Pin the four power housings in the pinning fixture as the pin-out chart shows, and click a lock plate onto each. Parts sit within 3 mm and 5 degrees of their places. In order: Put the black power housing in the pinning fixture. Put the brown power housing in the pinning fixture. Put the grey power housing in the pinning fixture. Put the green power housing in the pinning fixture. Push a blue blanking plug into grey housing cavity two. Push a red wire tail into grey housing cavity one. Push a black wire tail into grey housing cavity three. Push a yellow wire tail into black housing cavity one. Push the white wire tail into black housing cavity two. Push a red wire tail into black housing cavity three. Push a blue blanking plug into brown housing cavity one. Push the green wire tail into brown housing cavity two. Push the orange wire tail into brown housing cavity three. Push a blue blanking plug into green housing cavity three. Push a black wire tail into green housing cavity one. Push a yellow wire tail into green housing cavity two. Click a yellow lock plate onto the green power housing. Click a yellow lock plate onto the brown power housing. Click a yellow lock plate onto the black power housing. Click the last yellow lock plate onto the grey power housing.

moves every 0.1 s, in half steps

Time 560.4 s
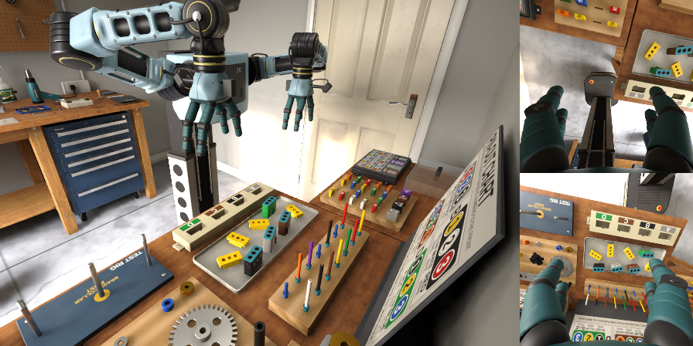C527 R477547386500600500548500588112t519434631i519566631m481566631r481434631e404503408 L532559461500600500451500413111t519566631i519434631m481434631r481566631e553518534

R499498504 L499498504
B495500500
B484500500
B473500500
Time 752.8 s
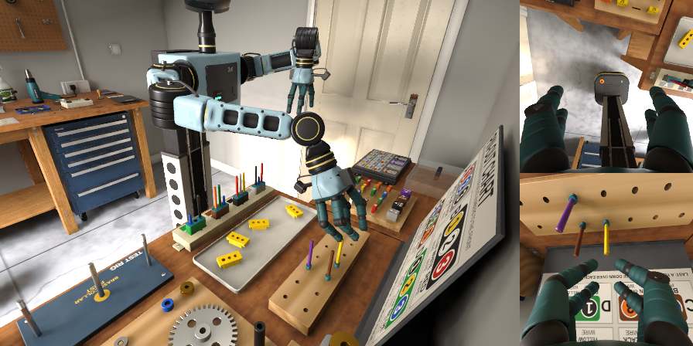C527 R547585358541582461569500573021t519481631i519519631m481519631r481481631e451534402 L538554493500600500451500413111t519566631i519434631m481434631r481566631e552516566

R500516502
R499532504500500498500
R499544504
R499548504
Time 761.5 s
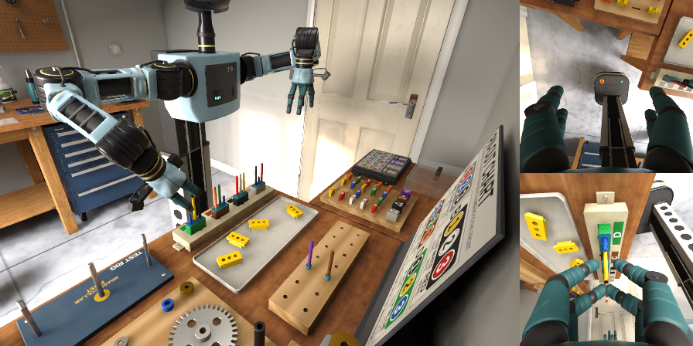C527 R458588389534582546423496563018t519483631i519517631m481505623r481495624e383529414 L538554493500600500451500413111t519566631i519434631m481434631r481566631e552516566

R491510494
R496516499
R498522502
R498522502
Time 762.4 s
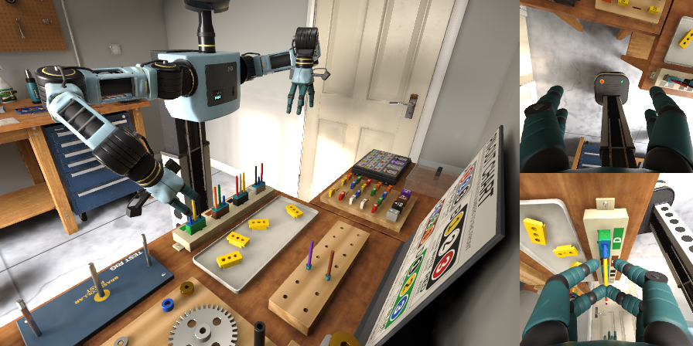C527 R457591389535581547423497563018t519483631i519517631m481505622r481494623e384529414 L538554494500600500451500413111t519566631i519434631m481434631r481566631e552516566

R500486500t500493500i500507500m500505505r500496504
R502452498497502505500t500492500i500508500m500528511r500479509
R524420483487510511500r500478509e503502497
R548406468473520521500m500520506r500481506
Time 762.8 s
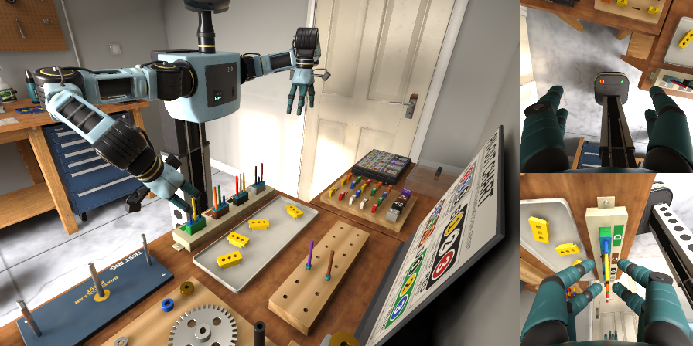C527 R458586387534583545424496564031t519476631i519523632m481522631r481481630e384529414 L538555492500600501451500413111t519566631i519434631m481434631r481566631e552516566

R579436450460534534500m500505501r500492502
R603486435451542546500m500498499r500498500
R613542425452548551500
R611584424456546552500r500501500
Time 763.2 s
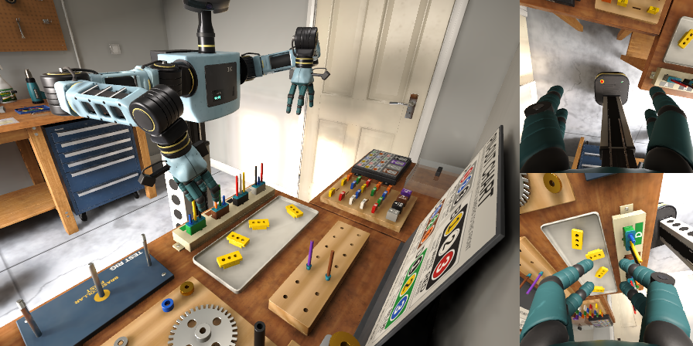C527 R471581378520596520438497578034t519475631i519525631m481527631r481474631e395530406 L538554493500600500451500413111t519566631i519434631m481434631r481566631e552516566

R592614438464538541500m500498500r500501500
R567628458472528533500
R538622478481516520500
R518604492
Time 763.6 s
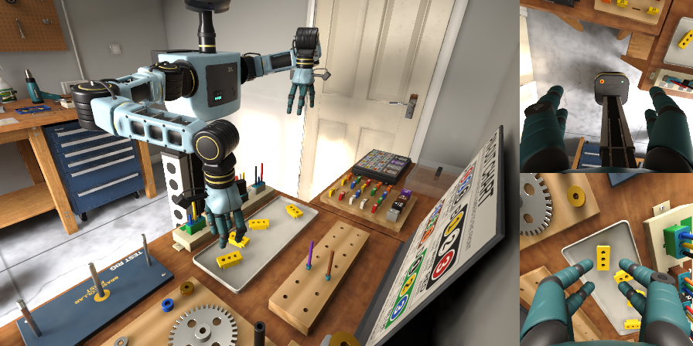C527 R483599368502600503453498588034t519475631i519525631m481525631r481475631e413535400 L538554493500600500451500413111t519566631i519434631m481434631r481566631e552516566

R507568497493504505500
R500538500
hold
hold
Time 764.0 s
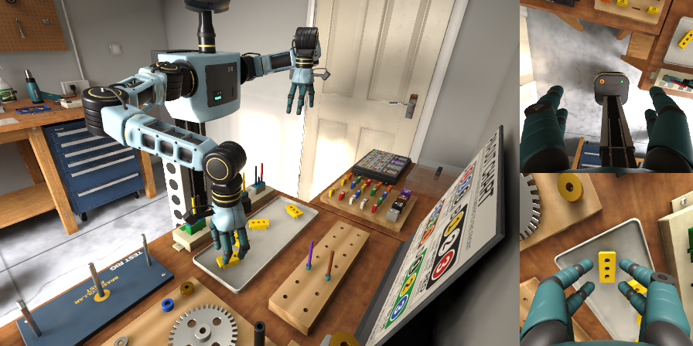C527 R484608368500600500455500589034t519475631i519525631m481525631r481475631e416537399 L538554493500600500451500413111t519566631i519434631m481434631r481566631e552516566

hold
hold
R499522506500500498500
R499540506
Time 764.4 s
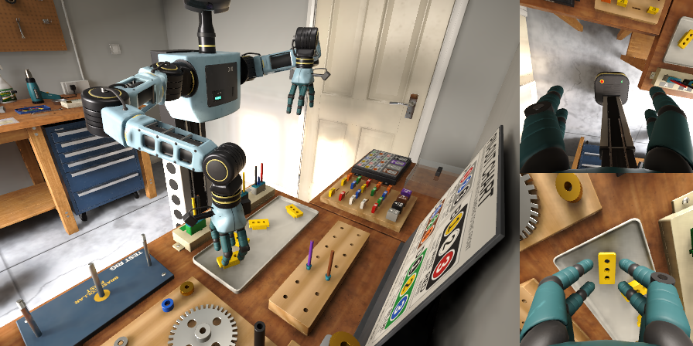C527 R484610368500600500455500589034t519475631i519525631m481525631r481475631e416537399 L538554493500600500451500413111t519566631i519434631m481434631r481566631e552516566

R499542506
hold
hold
R499502504500500500500
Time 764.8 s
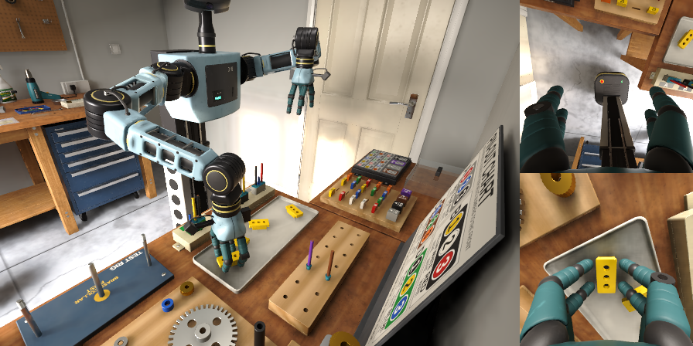C527 R484614368500600500455500589034t519475631i519525631m481525631r481475631e417538399 L538554493500600500451500413111t519566631i519434631m481434631r481566631e552516566

R499498504
hold
Rt500505500i500494500m500495500r500505500
hold
Rt500505500i500494500m500495500r500505500
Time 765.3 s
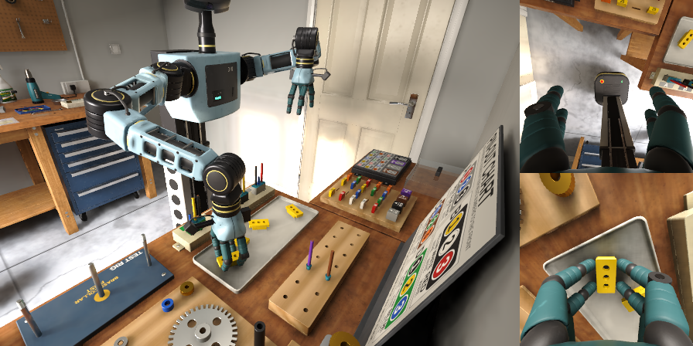C527 R484614368500600500455500589026t519479631i519521632m481521631r481478631e417538399 L538554493500600500451500413111t519566631i519434631m481434631r481566631e552516566

Rt500505500i500494500m500495500r500505500
Rt500500499i500499500m500494500r500501500
Rt500507498i500488496m500489497r500511497
Rt500514494i500477490m500479491r500521491
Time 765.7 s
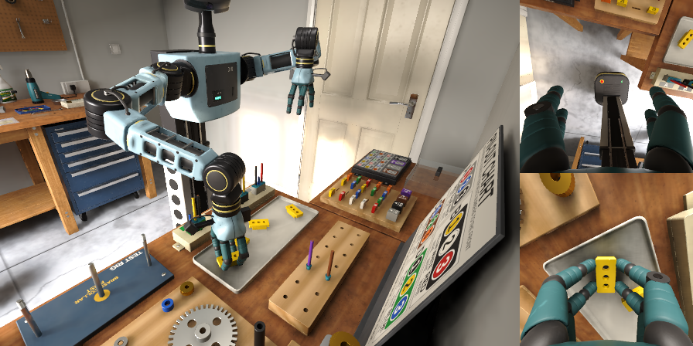C527 R484614368500600500455500589023t519480631i519519632m481519632r481480631e417538399 L538554493500600500451500413111t519566631i519434631m481434631r481566631e552516566

Rt500520492i500470485m500472486r500530486
Rr500529486
hold
Rm500473486
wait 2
R499464504
R496426507500498500500
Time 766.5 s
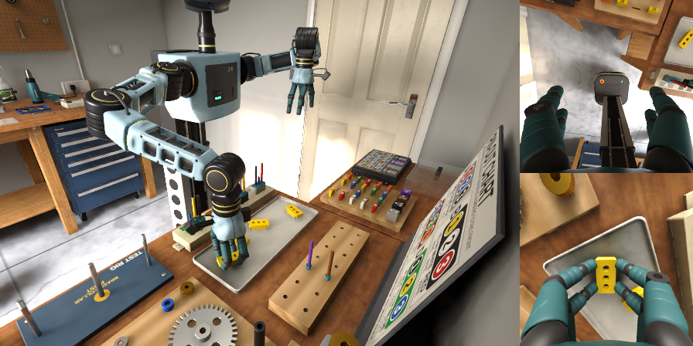C527 R484613368500600500455500589021t519481630i519518631m481518631r481481631e417538399 L538554493500600500451500413111t519566631i519434631m481434631r481566631e552516566

R483386523500484500500
R464366541500468500500
R443360563500450500500
R426368582500438500500
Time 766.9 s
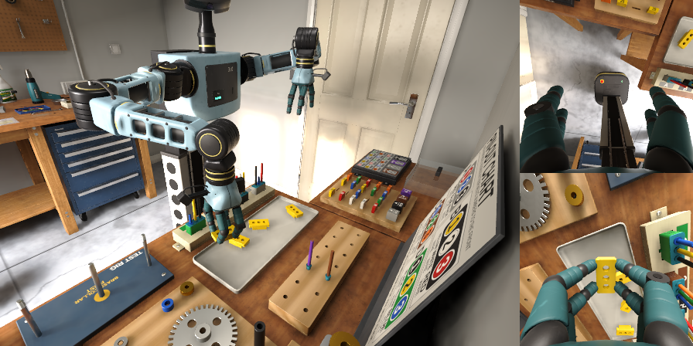C527 R480595373501600500444500583021t519481630i519518631m481518631r481481631e408533401 L538554493500600501451500413111t519566631i519434631m481434631r481566631e552516566

R407398594502444502500
R398434598502456502500e395478550
R405476585502474502500e407488551 Le498496498
R426504567
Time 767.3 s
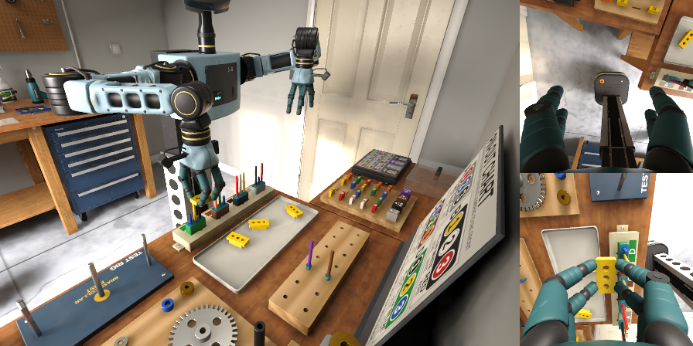C527 R466582387501600499424501566021t519481630i519518631m481518631r481481631e392529408 L538554493500600501451500413111t519566631i519434631m481434631r481566631e552516566

R454514543
R476512525
hold
hold
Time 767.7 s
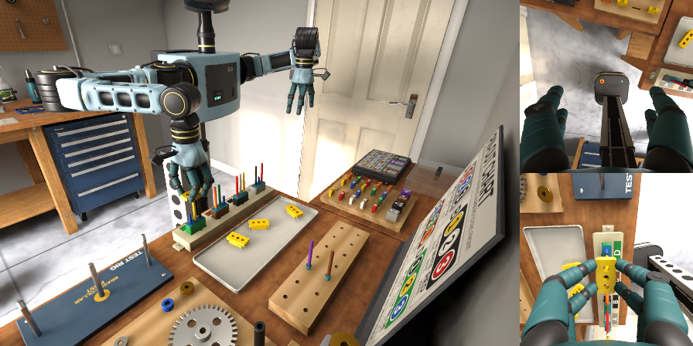C527 R460584392500600500423500564021t519481630i519518631m481518631r481481631e386529412 L538554493500600501451500413111t519566631i519434631m481434631r481566631e552516566

hold
hold
R498500502502498500500
R498504500504498501500
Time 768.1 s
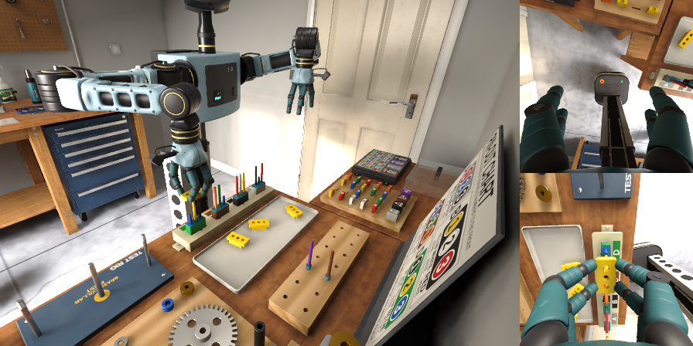C527 R460584392500600500423500564021t519481630i519518631m481518631r481481631e386529412 L538554493500600500451500413111t519566631i519434631m481434631r481566631e552516566

R498510500506496501500
R498512502
R500514502
R500514502
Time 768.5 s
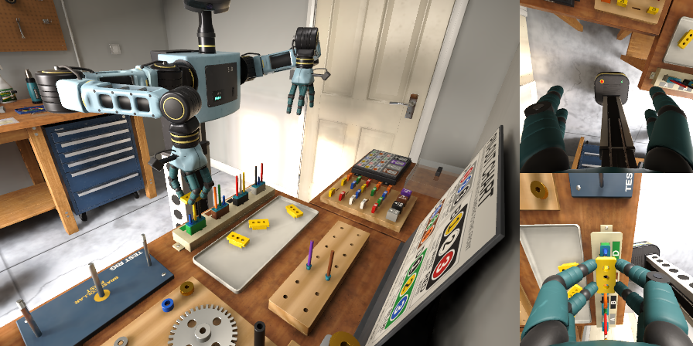C527 R460586392499600503422498562021t519481630i519518631m481518631r481481631e387529412 L538554493500600500451500413111t519566631i519434631m481434631r481566631e552516566

R500514502
R499512504
R497508503
hold
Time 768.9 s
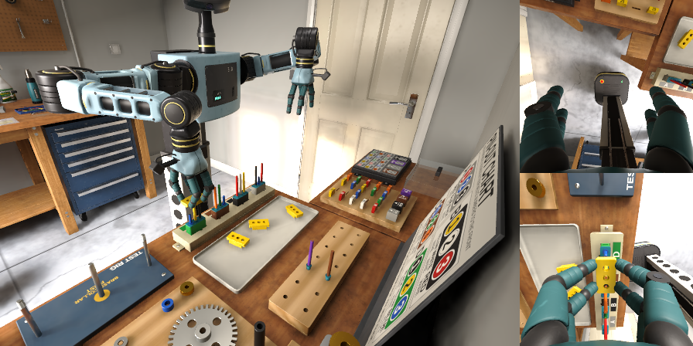C527 R460588392499600503422498562021t519481630i519518631m481518631r481481631e387529411 L538554493500600500451500413111t519566631i519434631m481434631r481566631e552516566

hold
hold
R500522502t500521491i500467482m500468482r500533482
R500544502t500527486i500459472m500460473r500541473
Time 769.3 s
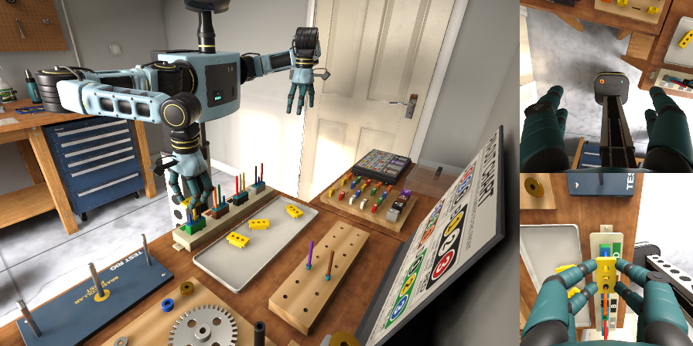C527 R460590391500600503422498562021t519481630i519518631m481518631r481481631e387529412 L538554493500600500451500413111t519566631i519434631m481434631r481566631e552516566

R500562502t500528485i500458471m500459471r500542471
R500566502
R499558504t500528486
R499548504i500457471
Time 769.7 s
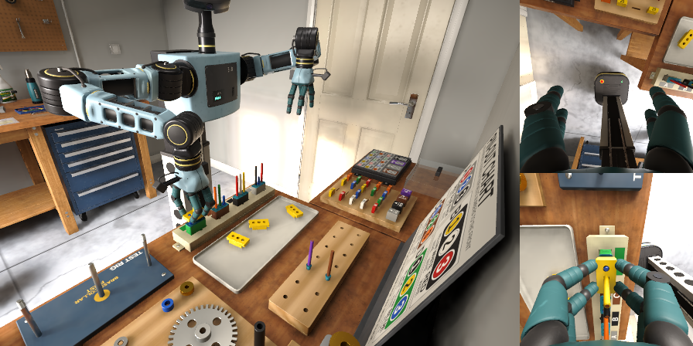C527 R460600391499600503422497562020t519482630i519518631m481518631r481481631e388529411 L538554493500600500451500413111t519566631i519434631m481434631r481566631e552516566

R499538504
R499530504
R500524502
R500524502
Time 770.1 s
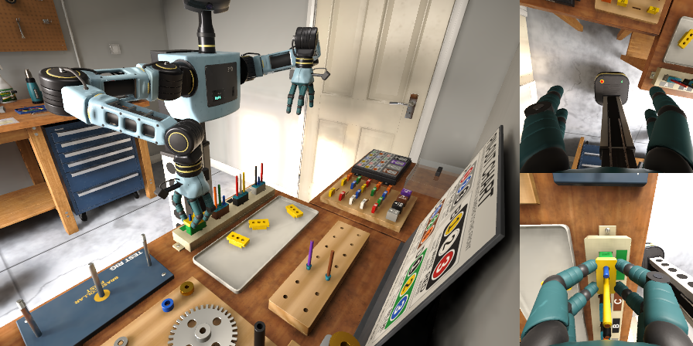C527 R460603392500600503422498562020t519482630i519518631m481518631r481482630e389529410 L538554493500600500451500413111t519566631i519434631m481434631r481566631e552516566

R500524502
hold
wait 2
R498512502t500522490i500465480m500467481r500533482
R498504502t500508498i500487496m500488496r500512496
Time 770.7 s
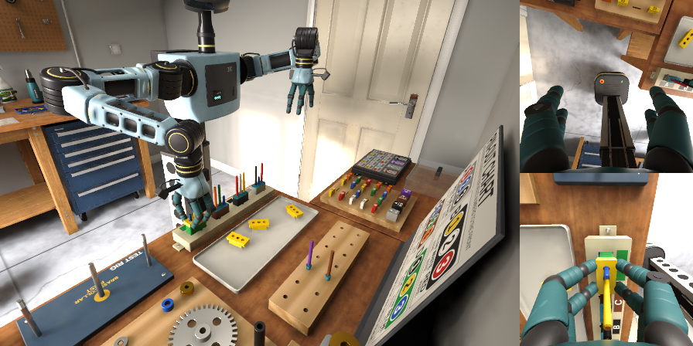C527 R460604392500600502422498562020t519482630i519518631m481518630r481482630e389529410 L538554494500600500451500413111t519566631i519434631m481434631r481566631e552516566

R498500502t500499500i500501500m500501500r500499500
R498498502t500497500i500503500m500503500r500497500
Rt500495500i500504500m500504500r500495500
R497496503t500493500i500507499m500506500r500494500
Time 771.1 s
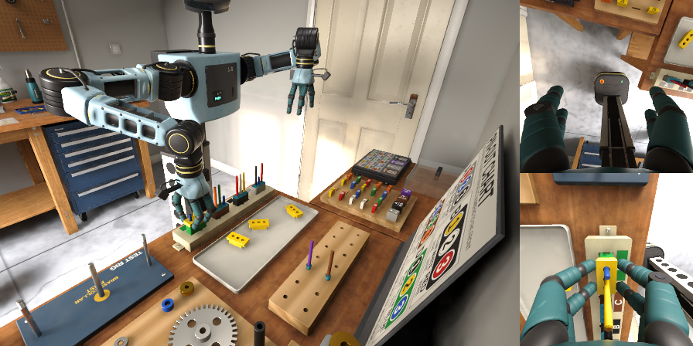C527 R460604391499600503422498562027t519478630i519522631m481522631r481478630e389529410 L538554493500600501451500413111t519566631i519434631m481434631r481566631e552516566

Rt500495501i500506500m500506500
Ri500504500m500504500
Ri500501500
hold
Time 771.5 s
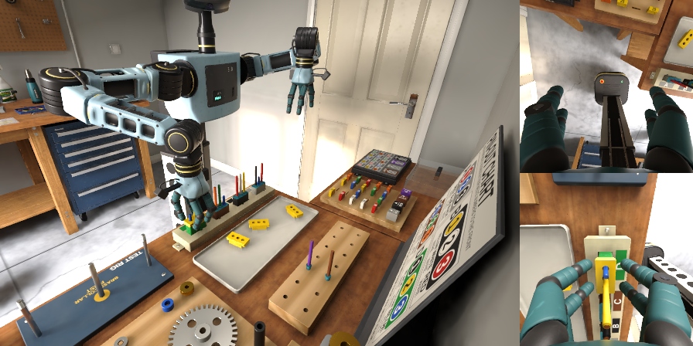C527 R460603392500600503422498562037t519473631i519527631m481527631r481474631e389529410 L538554493500600500451500413111t519566631i519434631m481434631r481566631e552516566

R500494502i500499500m500499500
R500466502t500507499i500489498m500489498r500510498
R500430502t500502500i500498500m500498500r500502500
R500390502498502500500t500509498i500486496m500486496r500514497
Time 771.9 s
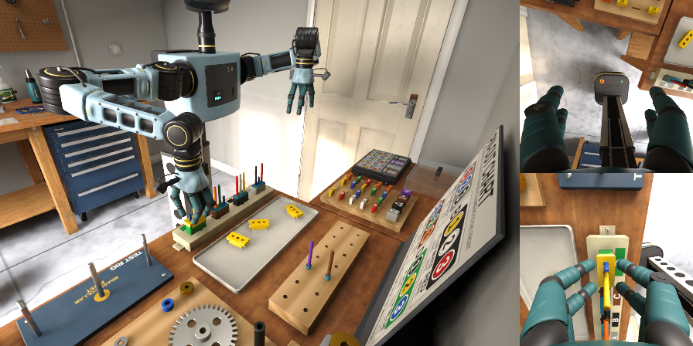C527 R460598391500600503422498562028t519477630i519522630m481522630r481478630e388528411 L538554493500600501451500413111t519566631i519434631m481434631r481566631e552516566

R503366503500506500500t500498501i500504501m500503501r500497501e498502502
R518374500500530500500i500504501m500504501
R536398496500556500500r500493502
R551440491500578502500t500498500
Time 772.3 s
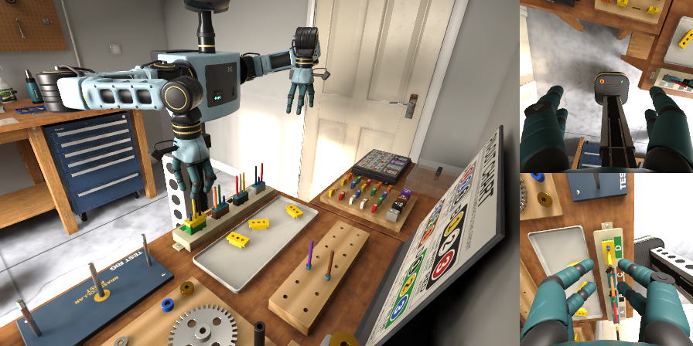C527 R463579391501600502434499575032t519476631i519524631m481524631r481476631e388529410 L538554493500600500451500413111t519566631i519434631m481434631r481566631e552516566

R560472489500588502500
R564496488498592502500
R564510488498594500500
R564526490498596500500
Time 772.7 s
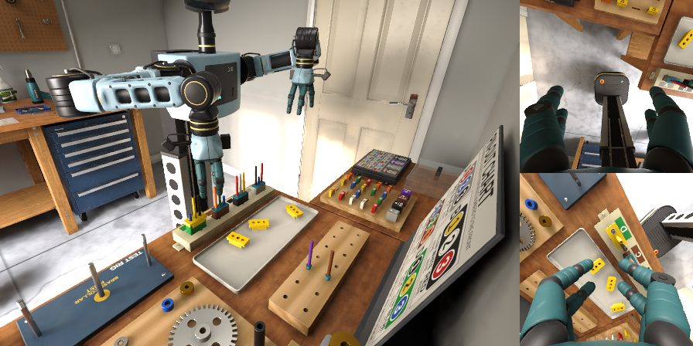C527 R473578388500600502477498597033t519475631i519524631m481524631r481476631e397529405 L538554493500600500451500413111t519566631i519434631m481434631r481566631e552516566

R564542490498596500500
R564560490498596502500
R562578489498594502500
R556600490498582502500
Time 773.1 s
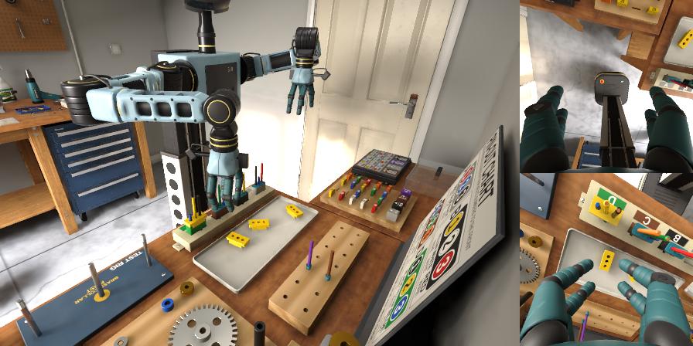C527 R483588386500600501528499596033t519475631i519524631m481524631r481475631e407532401 L538554493500600500451500413111t519566631i519434631m481434631r481566631e552516566

R543618493498566500500
R527616498498544500500e537522492
R514600501e530516494
R503566503
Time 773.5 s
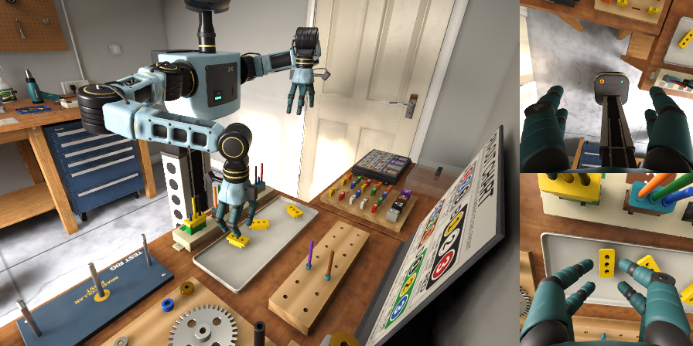C527 R488605385499600501551500586033t519475631i519524631m481524631r481475631e414536400 L538554493500600500451500413111t519566631i519434631m481434631r481566631e552516566

R500534502
hold
hold
hold
R499522504
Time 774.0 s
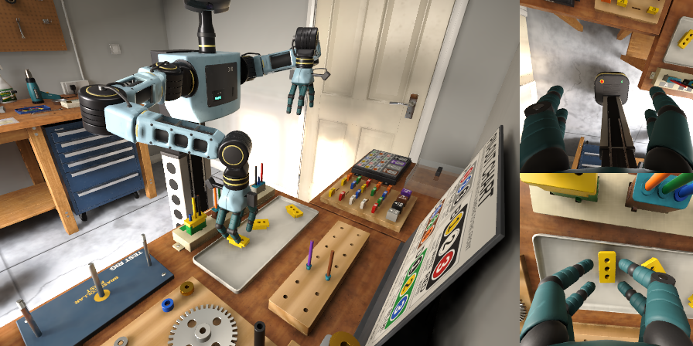C527 R488608385500600500551500586033t519475631i519524631m481524631r481475631e414536399 L538554493500600500451500413111t519566631i519434631m481434631r481566631e552516566

R499540506
R499542506
hold
hold
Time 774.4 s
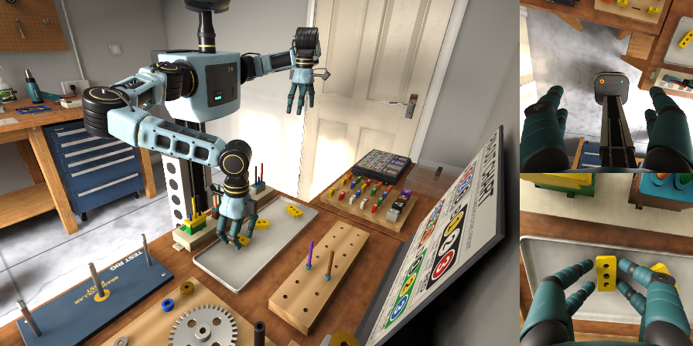C527 R488614385500600500551500586033t519475631i519524631m481524631r481475631e416537399 L538554493500600500451500413111t519566631i519434631m481434631r481566631e552516566

hold
hold
Rt500505500i500495500m500495500r500505500
hold
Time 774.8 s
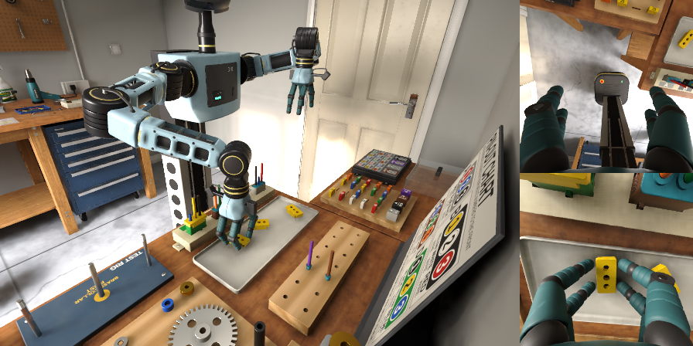C527 R488614385500600500551500586029t519478631i519523631m481523631r481477631e415538399 L538554493500600500451500413111t519566631i519434631m481434631r481566631e552516566

Rt500505500i500495500r500505500
Rt500505500i500495500m500495500r500505500
Rt500503499i500494498m500495498r500506498
Rt500510496i500483494m500484494r500516494
Rt500517493i500473488m500474488r500526488
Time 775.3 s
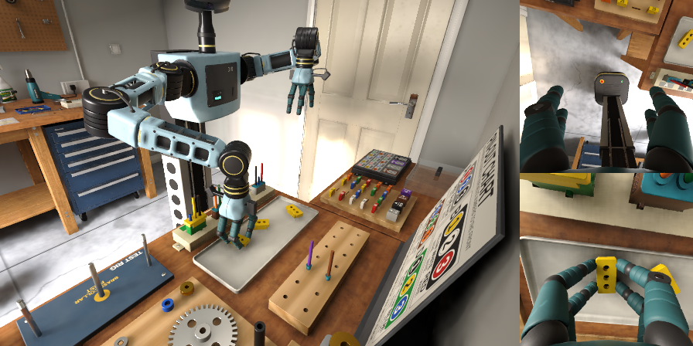C527 R488614385500600500551500586022t519481631i519519631m481519631r481481631e415538399 L538554493500600500451500413111t519566631i519434631m481434631r481566631e552516566

Rt500518492i500472486m500472487r500528486
Rr500527487
hold
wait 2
R499466504
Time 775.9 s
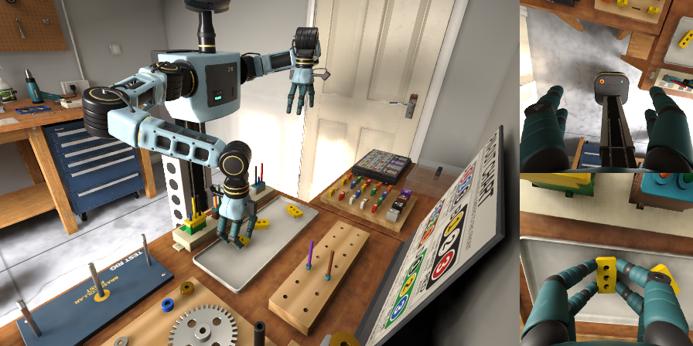C527 R488614385500600500551500586021t519482630i519519631m481519630r481482630e415538399 L538554493500600500451500413111t519566631i519434631m481434631r481566631e552516566

R499430504498494500500
R497400512498474500500
R498390520500448500500
R494404527500426500500
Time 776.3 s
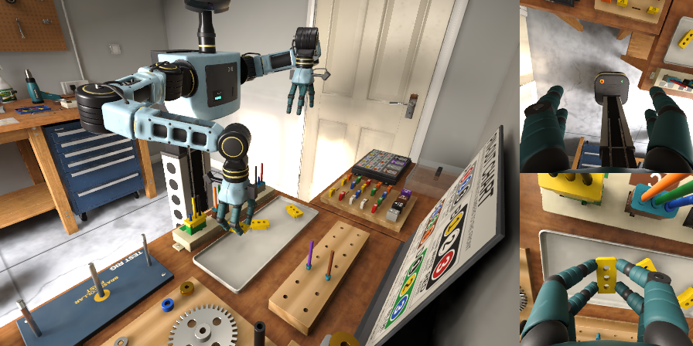C527 R488602386500600499542500591021t519482630i519519631m481519630r481482630e413535400 L538554493500600501451500413111t519566631i519434631m481434631r481566631e552516566

R495424532502410500500
R495442534500404500500
R494450536500402502500
R494454536500402502500
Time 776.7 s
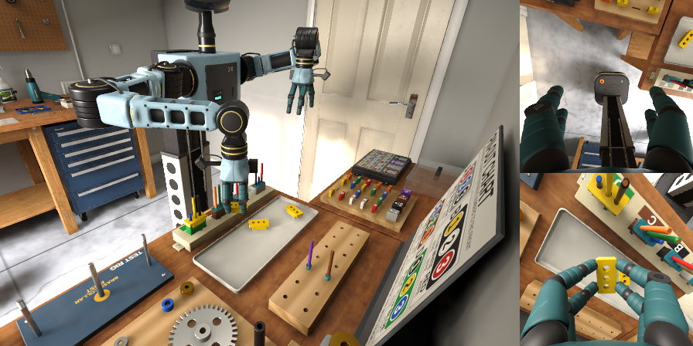C527 R487591391501600500494500600021t519482630i519519631m481519630r481482630e411533400 L538554493500600501451500413111t519566631i519434631m481434631r481566631e552516566

R492454535500404502500
R492454535500404502500
R487456538500406500500
R464464553500418500500
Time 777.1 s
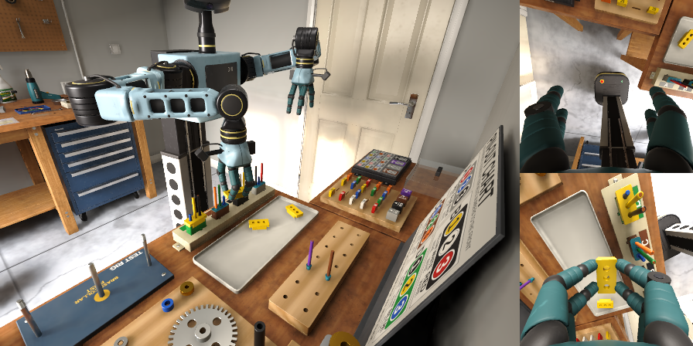C527 R486584396500600500445500583021t519482630i519519631m481519630r481482630e409532400 L538554493500600500451500413111t519566631i519434631m481434631r481566631e552516566

R440476569500436500500
R429496570502460502500
R435512561
R456518539
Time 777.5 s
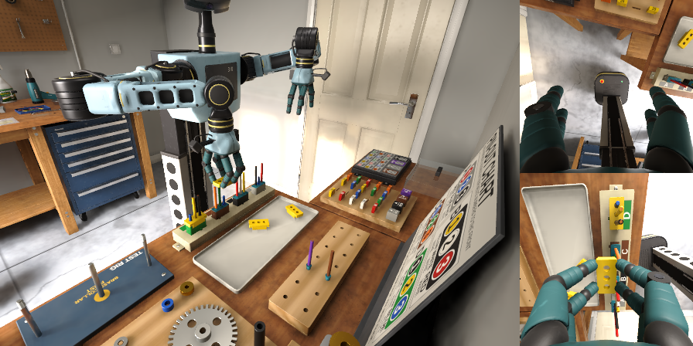C527 R477582406500600499423501564021t519482630i519519631m481519630r481482630e400530404 L538554493500600500451500413111t519566631i519434631m481434631r481566631e552516566

hold
hold
hold
hold
